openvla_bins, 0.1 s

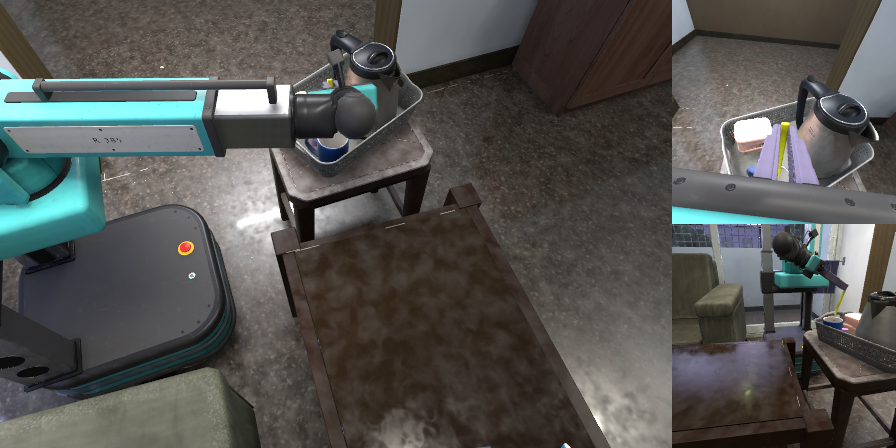R -11 -301 948, -15 -45 88, 98 -15 9, 12. Camera 1432, 0 -51 -86

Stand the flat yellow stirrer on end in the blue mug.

128 131 133 128 128 128 0
